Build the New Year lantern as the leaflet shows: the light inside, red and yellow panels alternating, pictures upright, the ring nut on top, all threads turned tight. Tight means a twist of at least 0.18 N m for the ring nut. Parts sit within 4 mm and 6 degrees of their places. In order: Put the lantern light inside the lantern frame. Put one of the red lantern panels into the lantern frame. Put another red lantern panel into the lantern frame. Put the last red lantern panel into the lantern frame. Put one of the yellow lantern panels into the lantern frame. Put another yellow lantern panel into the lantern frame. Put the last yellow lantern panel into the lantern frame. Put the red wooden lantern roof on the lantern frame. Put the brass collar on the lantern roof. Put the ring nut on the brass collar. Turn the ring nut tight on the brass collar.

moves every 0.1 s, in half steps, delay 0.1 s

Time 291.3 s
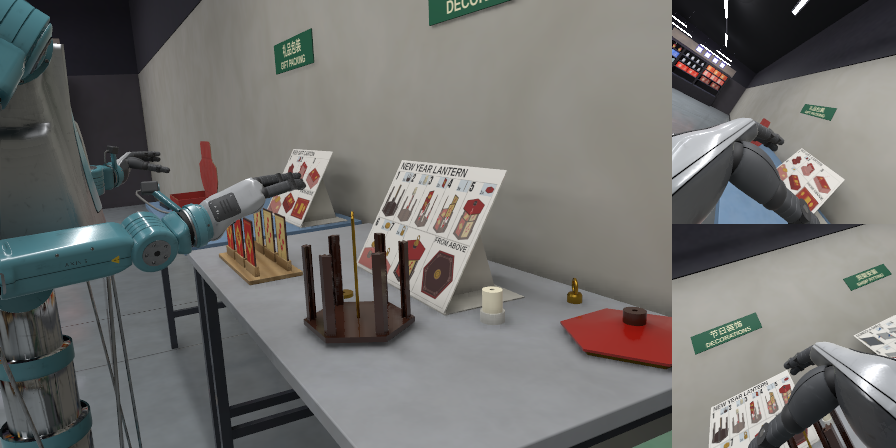C510 R472525475537513592586457472096t515488623i521606624m504606625e378527395 L379518632586512550545530416096t515512623i521394624m504394625e288515551

hold
B501498497
B505492487
B509483475
B514474462
B518467451
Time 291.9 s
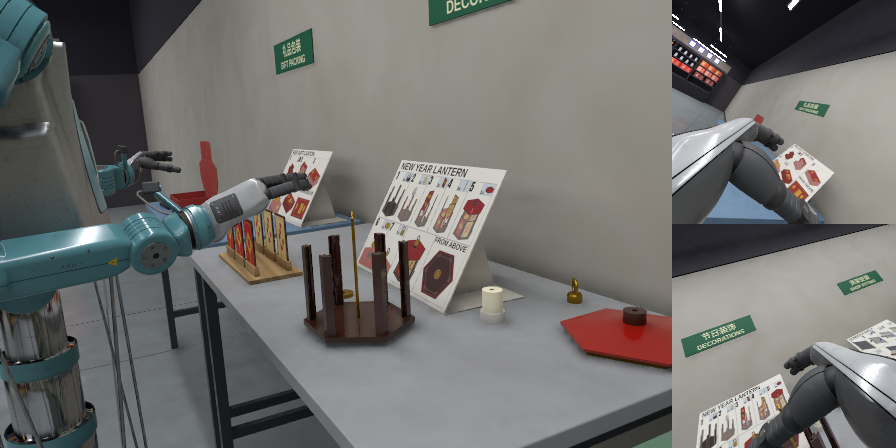C510 R477525467542513590584457467096t515488623i521606624m504606625e378527392 L392518629588512546541530414096t515512623i521394624m504394625e295515552

B520461442
B522456435
B524453430
B525450426
B525449425
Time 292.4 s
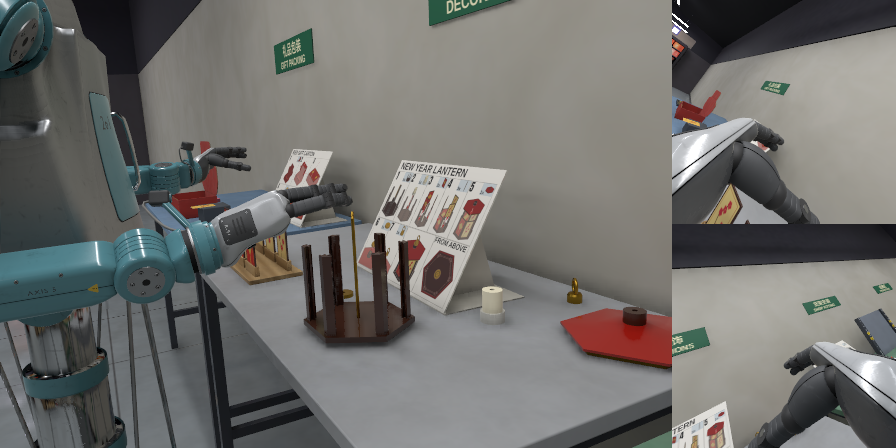C510 R492525424562513578574457448096t515488623i521606624m504606625e379526376 L449518601597512523519530407096t515512623i521394624m504394625e334515551

B525450426
B524452429
B522456434
B520461442
B517468451
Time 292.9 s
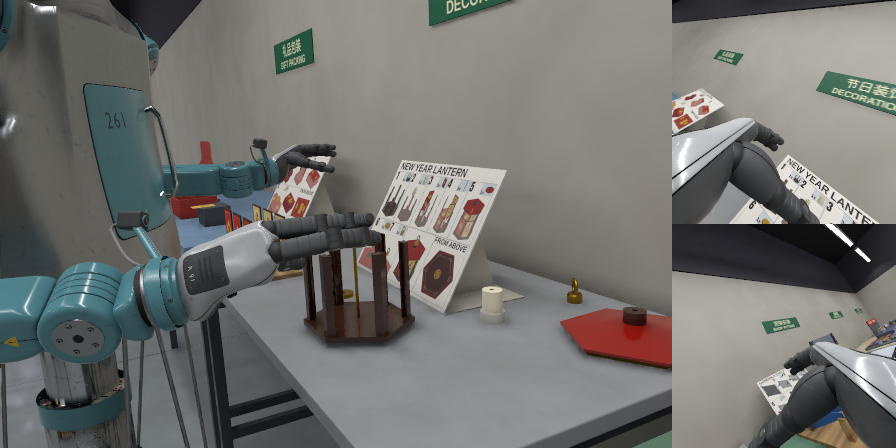C510 R497525373580513558558458430096t515488623i521606624m504606625e375526357 L502518556599512497493530405096t515512623i521394624m504394625e379515537

B513475462
B509483473
B505491486
hold
hold
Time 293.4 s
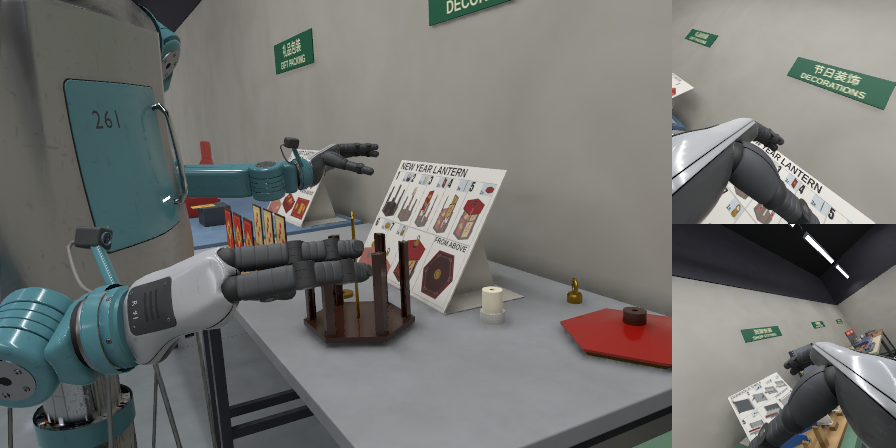C510 R495525353586513549550458424096t515488623i521606624m504606625e371526349 L520518534598512486483530406096t515512623i521394624m504394625e398515527

hold
hold
hold
hold
hold
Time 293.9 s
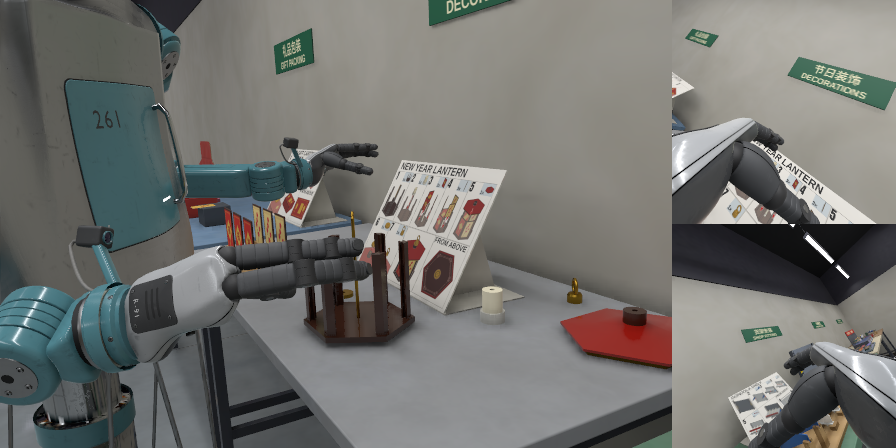C510 R495525353586513549550458424096t515488623i521606624m504606625e371527349 L519518534598512486483530406096t515512623i521394624m504394625e398515527

hold
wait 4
L504498494500502500500
L514492478504510498500
L527484453508520496500e518508500
L539476427510530492500e528514497
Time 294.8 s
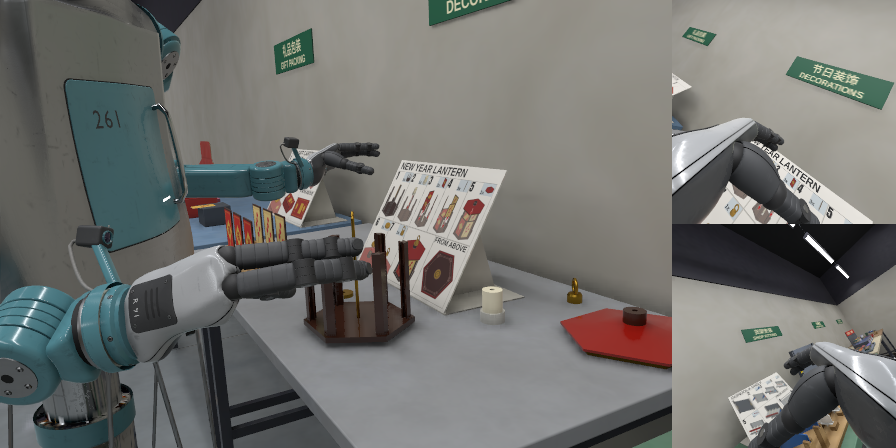C510 R495525353586513549550457424096t515488623i521606624m504606625e371527349 L521517532598511483481531407096t515512623i521394624m504394625e399515528

L546468403514540492500e536518499
L548462379522548490500e546518503
L545460357528556489500e556516505
L537462341534562491500e564514505
L527468331542566491500e570512503
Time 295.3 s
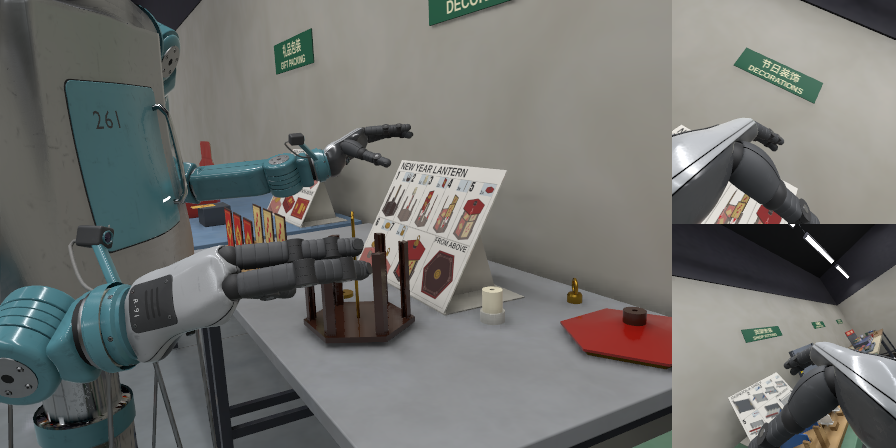C510 R495525354586513549550457424096t515488623i521606624m504606625e371527349 L531509504586509451453547426096t515512623i521394624m504394625e410519528

L513480328550568493500e578508503
L501496336560566497500e584504504
L491514352568562499500e586496506
L488532378574554501500e590488508
L488544408580546500500e590478510
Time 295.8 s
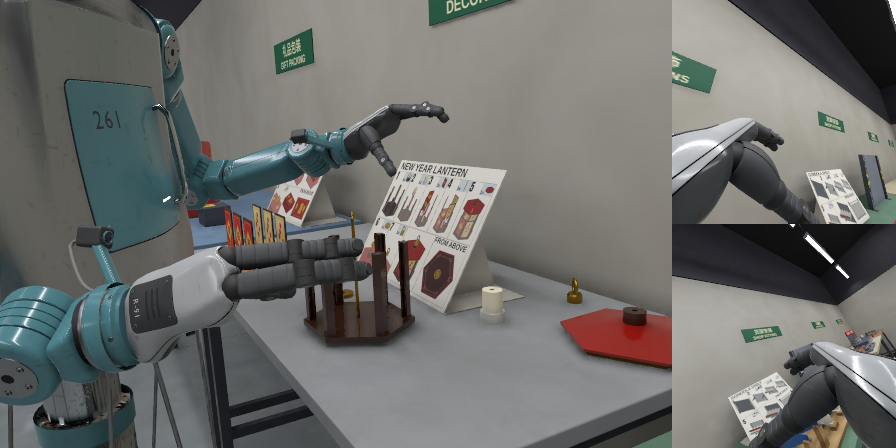C510 R495525354586513549550457424096t515488623i521606624m504606625e371527349 L532507461549538422430570491096t515512623i521394624m504394625e429522527

L497554444584536502500e586474508
L508556482586524502500e582468508
L518552516586512502500e576464509
L527538546584502502500e570460507
L531520565578492501500
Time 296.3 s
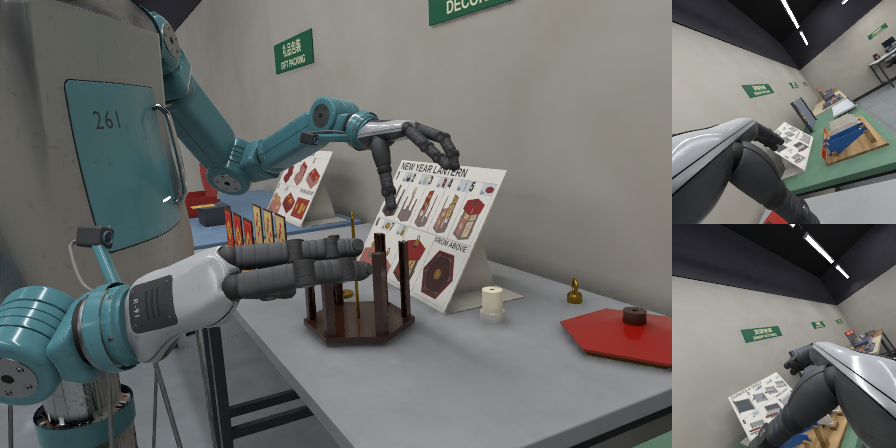C510 R495525353586513549550457424096t515488623i521606624m504606625e371527349 L532522450529586459435549558096t515512623i521394624m504394625e451515529

L533506577570484499500
L532492581562478499500
L527480579554476497500
L523474574544476495500e532466505
L517472562536478495500
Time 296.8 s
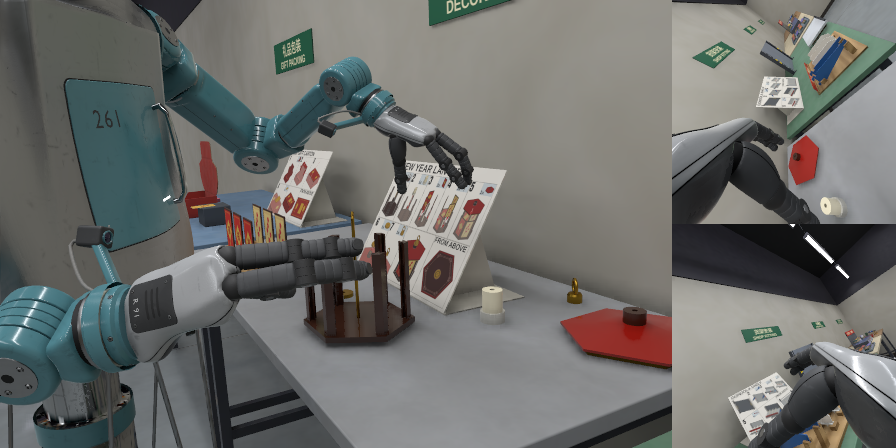C510 R495525354586513549550457424096t515488623i521606624m504606625e371526349 L540523472531593520426511566096t515512623i521394624m504394625e464506530

L511476548526482498500
L507482532518488498500
L502490516
L500496506
hold
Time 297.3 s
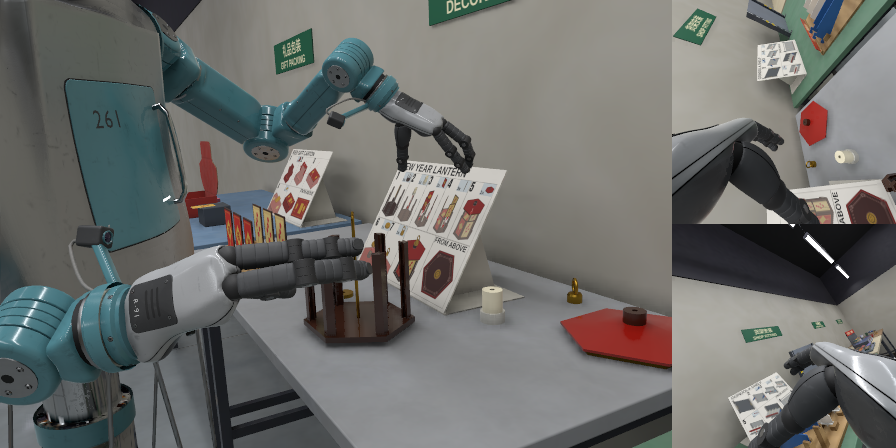C510 R495525353586513549550457424096t515488623i521606624m504606625e371526349 L543518484530585543418500557096t515512623i521394624m504394625e468501531

hold
hold
L512510502502494500500t500496501i500504501m500504500
L526522504502488502500t500490501i500510501m500510500
L540552503500478504500t500489501i500512501m500512500
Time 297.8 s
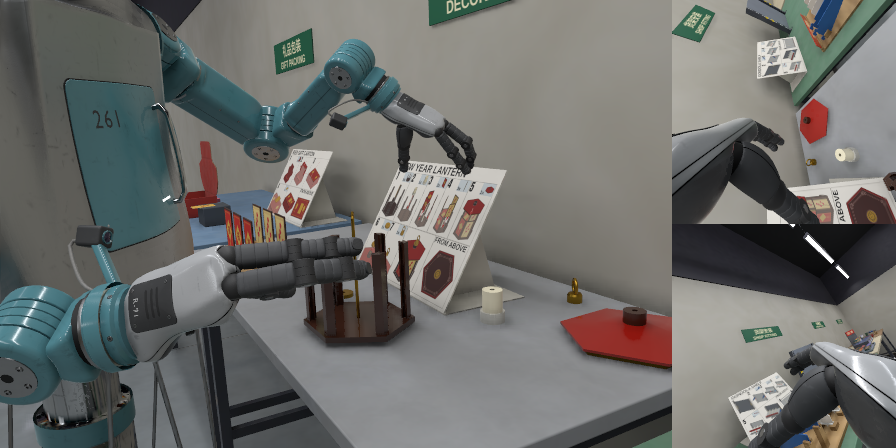C510 R495525354586513549550457424096t515488623i521606624m504606625e371526349 L544519485528585544416500554096t515510624i521397625m504396625e468501530

L548580501500468504500t500488500i500512500m500512500
L552598499500464502500t500488500i500511500m500512500
L552604499502464502500t500496500i500502500m500502500
L552606497502464500500t500482500i500511500m500507500
L552606497502464498500t500496500i500503500m500503500
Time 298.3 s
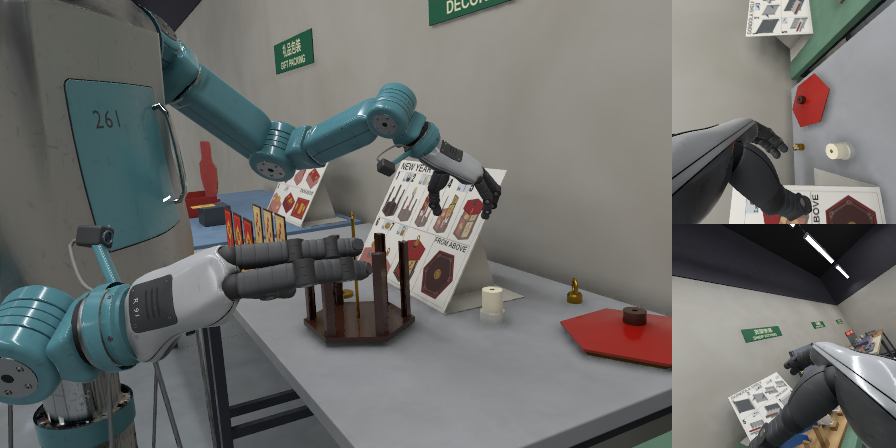C510 R495525354586513549550457424096t515488623i521606624m504606625e371527349 L558544485509586551403496525067t515493625i521412626m504410625e475511512

L552606497502466494500t500490500i500506500
L548600499500468492500t500504500i500499500m500502500
L534582499500476494500i500499500
L520558502500486496500
L510530502
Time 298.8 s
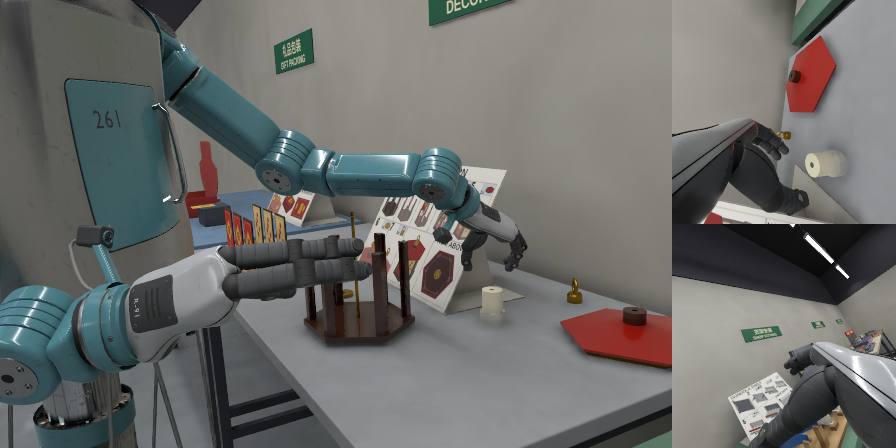C510 R495525353586513549550458424096t515488623i521606624m504606625e371527349 L567565485499585553400499501058t515489625i521416626m504415625e479514496

L504510500
hold
hold
hold
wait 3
L500512500m500501500
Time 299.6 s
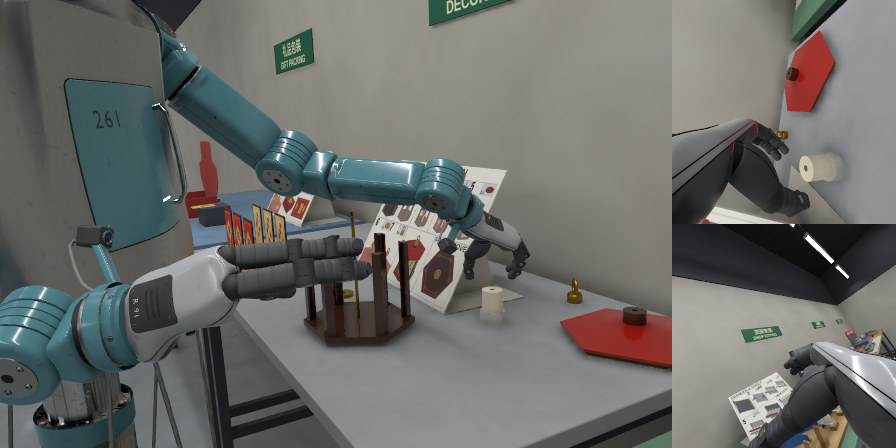C510 R495525354586513549550457424096t515488623i521606624m504606625e371526349 L568568485500585552400500500060t515490625i521416626m504415625e480514493

L502524500t500495500i500503500m500502500
L504532500t500499500i500502500
L504534498t500497500
L502534498500500498500t500491499i500506499m500504499
L500528500t500499500i500501500m500501500
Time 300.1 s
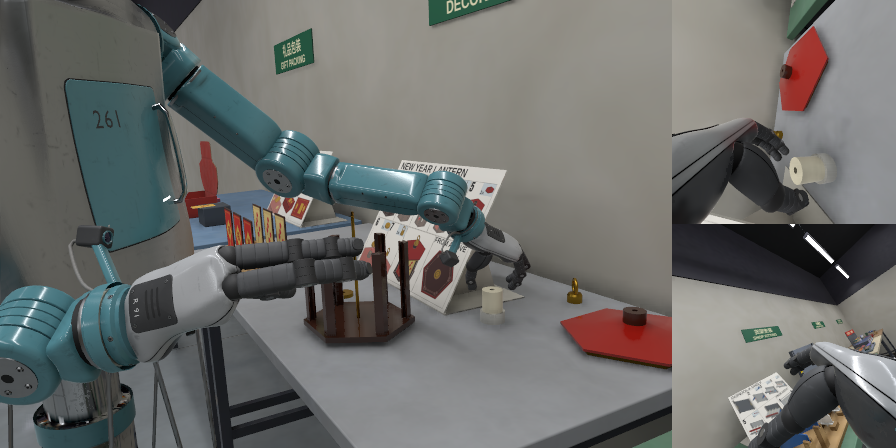C510 R495525354586513549550457424096t515488623i521606624m504606625e371526349 L569574485500585552400500500056t515488625i521418626m504417625e481514490

L500516500t500492499i500506499m500504499
L500506500t500504500i500498500m500501500
Lt500503500
Lt500499500i500502500m500502500
Lt500495500i500505500m500504500
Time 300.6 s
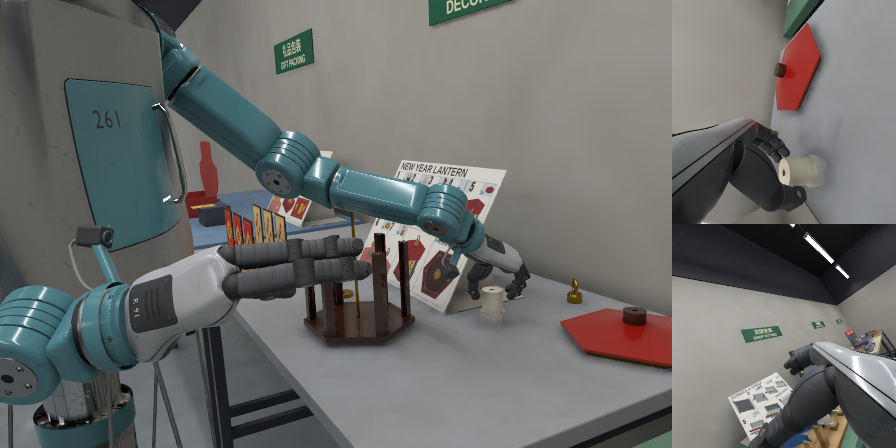C510 R495525354586513549550457424096t515488623i521606624m504606625e371526349 L569578485500585552400501500049t515485624i521421625m504420625e481514488

Lt500495500i500505500
Lt500496500i500504500m500504500
Lt500496500i500504500m500504500
Li500504500m500504500
Lt500496500i500504500m500504500
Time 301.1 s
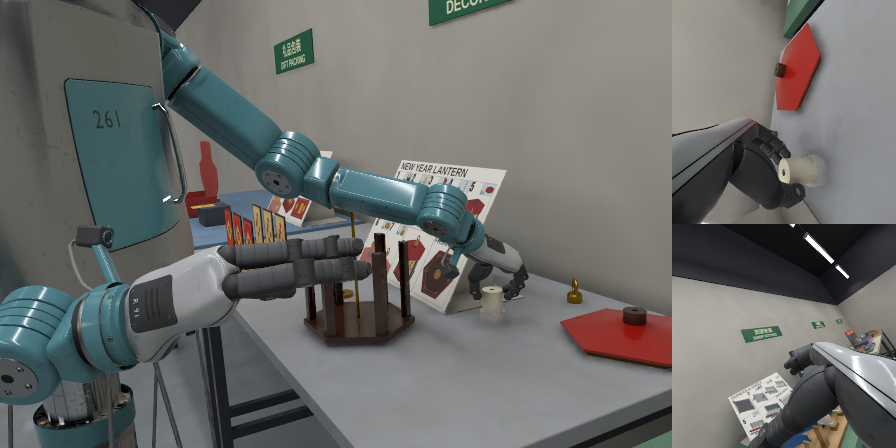C510 R495525353586513549550457424096t515488623i521606624m504606625e371526349 L569578485500585552400501500038t515479624i521427625m504425625e481514488

Lt500496500i500504500m500504500
Li500504500m500504500
Lt500501500i500499500m500504500
Lm500504501
Lt500499500i500501500m500499501
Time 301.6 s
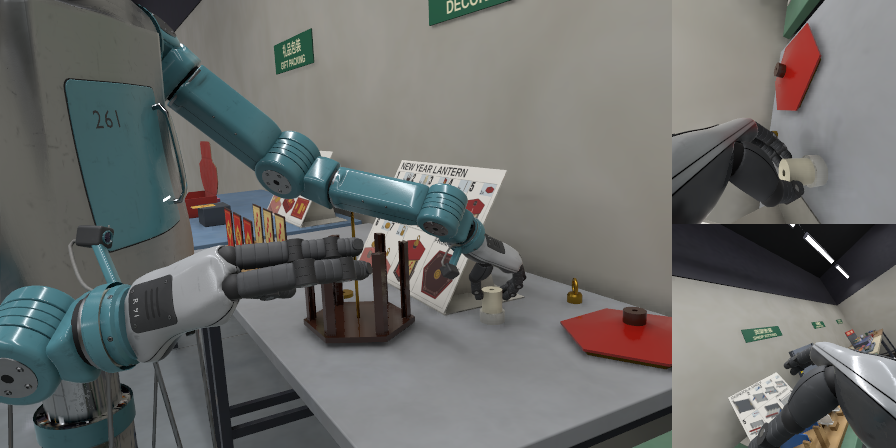C510 R495525353586513549550457424096t515488623i521606624m504606625e371526349 L569578485500585552400501500031t515477625i521430625m504431625e481514488

Lt500490498i500506499m500500499
Lt501483496i500510498m500502498
Lt501480495i500512497m500505498
L500492500t502483495m500506498
L500482500t501486497i499511498
